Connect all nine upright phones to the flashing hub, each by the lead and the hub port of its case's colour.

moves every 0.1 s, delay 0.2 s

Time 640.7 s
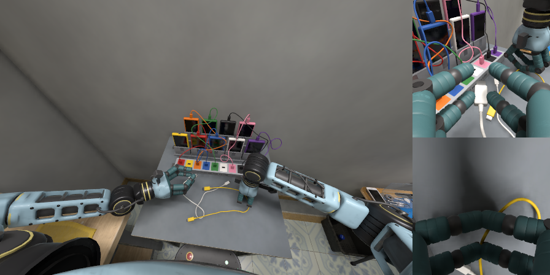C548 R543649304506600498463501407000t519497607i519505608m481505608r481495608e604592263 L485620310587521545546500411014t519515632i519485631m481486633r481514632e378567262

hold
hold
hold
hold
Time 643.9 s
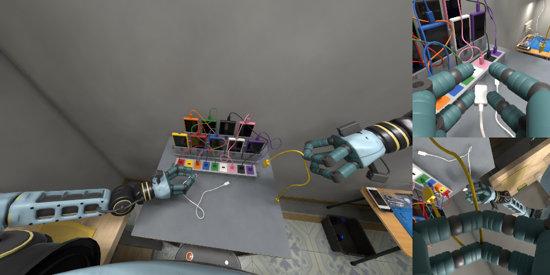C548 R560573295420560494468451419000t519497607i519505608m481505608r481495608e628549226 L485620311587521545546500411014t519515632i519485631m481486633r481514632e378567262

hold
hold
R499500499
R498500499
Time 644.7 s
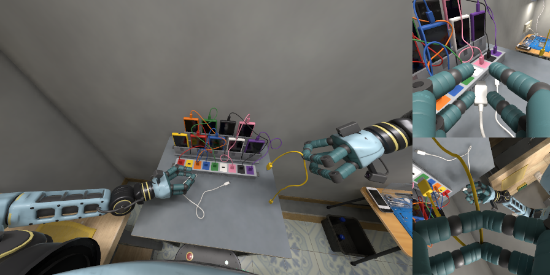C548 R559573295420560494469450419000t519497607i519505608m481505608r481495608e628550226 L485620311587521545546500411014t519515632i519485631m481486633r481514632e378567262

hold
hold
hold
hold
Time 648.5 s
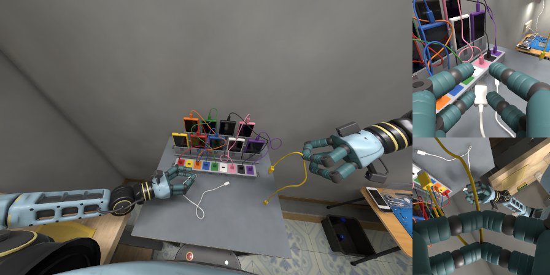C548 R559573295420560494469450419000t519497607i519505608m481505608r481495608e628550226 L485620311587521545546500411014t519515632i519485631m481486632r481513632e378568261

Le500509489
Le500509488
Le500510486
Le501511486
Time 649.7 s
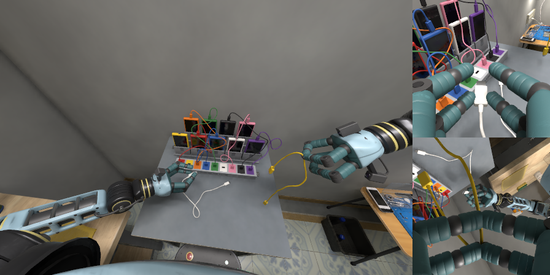C548 R559573295420560494469450419000t519497607i519505608m481505608r481495608e628550226 L487616311584530546542519411014t519515632i519485631m481486632r481513632e381582243

L523511512522510536500
L525512512520512537500
L526512511519514537500
L527512511517517537500
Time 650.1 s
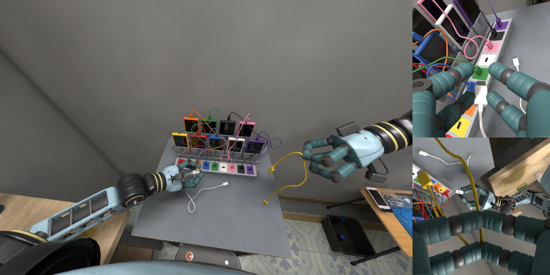C548 R559573295420560494468450419000t519497607i519505608m481505608r481495608e628550227 L493620315572549549518555418014t519515632i519485631m481486632r481513632e392598248

L528511510515518536500e541517557
L528511511514520536500
L527510510512521536500e542499564
L526509510510523536500e540485570
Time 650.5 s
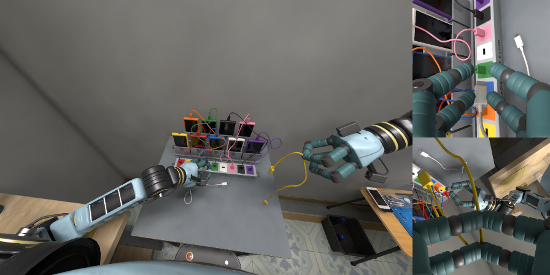C548 R559573295420560494468451419000t519497607i519505608m481505608r481495608e628550226 L502624319556567549477569432014t519515632i519485631m481486632r481513632e405605265

L525508510509524536500e539471573
L522507510507525535500e540460570
L520507509505526534500e542453564
L517506509503527534500e543448556
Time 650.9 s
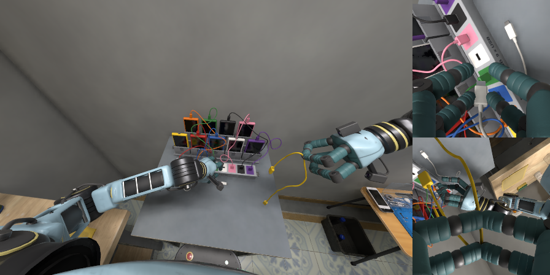C548 R559573295420560494468450419000t519497607i519505608m481505608r481495608e628550226 L511628323538581545434558452014t519515632i519485631m481486632r481513632e418598288

R499499498 L515505508501528534500e546444548
L511506508499529533500e546443538
L508507507497528531500e545444529
L507512509496521523500e539458518
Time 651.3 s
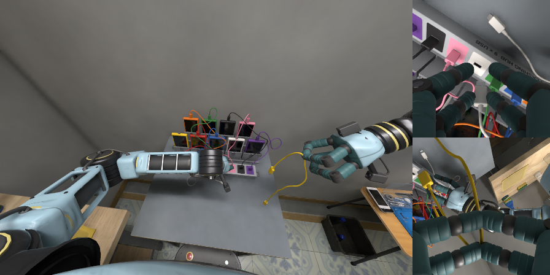C548 R559573294420560494468450419000t519497607i519505608m481505608r481495608e628549226 L517631325517590540406526480014t519515632i519485631m481486632r481513632e433581305

L509517510497512514500e531474509
L508515509e520488503
L504509504
L501503501
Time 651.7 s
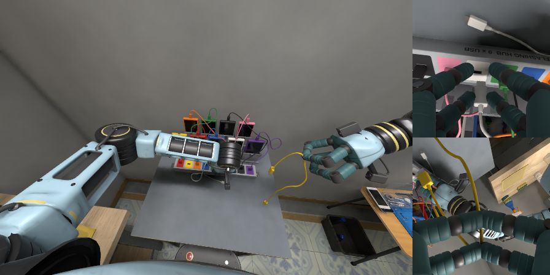C548 R559573294420560494469450419000t519497607i519505608m481505608r481495608e628549226 L520636328501594535400501502014t519515632i519485631m481486632r481513632e444570310

hold
hold
hold
hold
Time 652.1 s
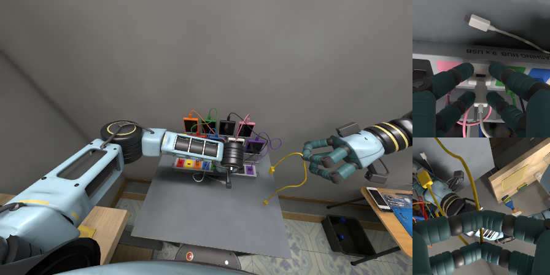C548 R559573294420560494469450419000t519497607i519505608m481505608r481495608e628549226 L521638329501594534400500502014t519515632i519485631m481486632r481513632e445570310

hold
hold
hold
hold
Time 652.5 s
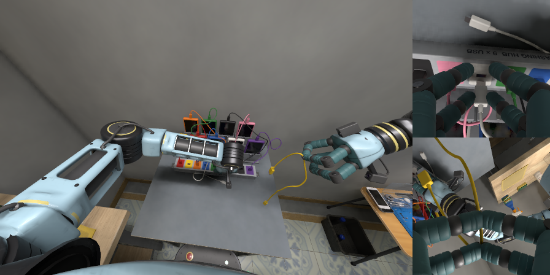C548 R559573294420560494469450419000t519497607i519505608m481505608r481495608e628549226 L521638329501594534400500502014t519515632i519485631m481486632r481513632e445570310

hold
hold
hold
hold
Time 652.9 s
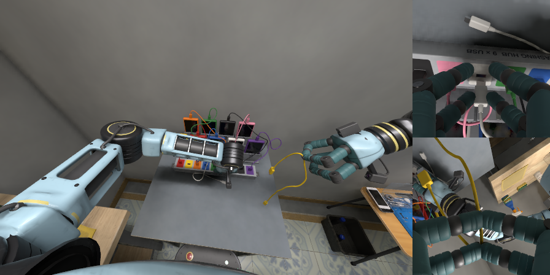C548 R559573294420560494469450419000t519497607i519505608m481505608r481495608e628549226 L521638329501594534400500502014t519515632i519485631m481486632r481513632e445570310

hold
hold
hold
hold
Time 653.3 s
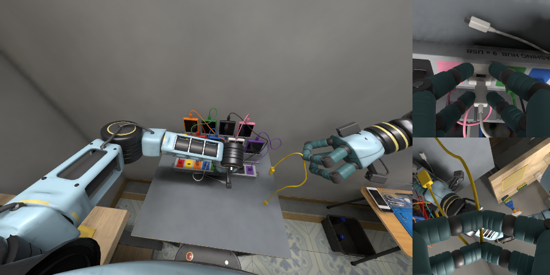C548 R559573294420560494469450419000t519497607i519505608m481505608r481495608e628549226 L521638329501594534400500502014t519515632i519485631m481486632r481513632e445570310

hold
hold
hold
hold
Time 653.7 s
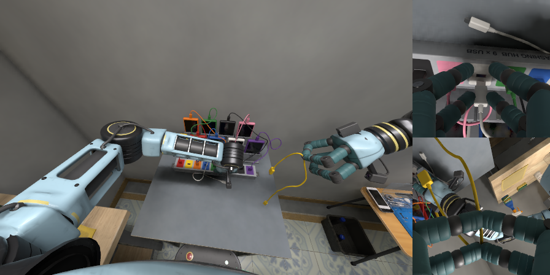C548 R559573294420560494469450419000t519497607i519505608m481505608r481495608e628549226 L521638329501594534400500502014t519515632i519485631m481486632r481513632e445570310

hold
hold
hold
hold
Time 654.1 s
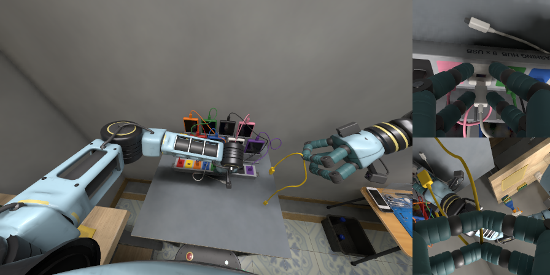C548 R559573294420560494469450419000t519497607i519505608m481505608r481495608e628549226 L521638329501594534400500502014t519515632i519485631m481486632r481513632e445570310

hold
hold
hold
hold
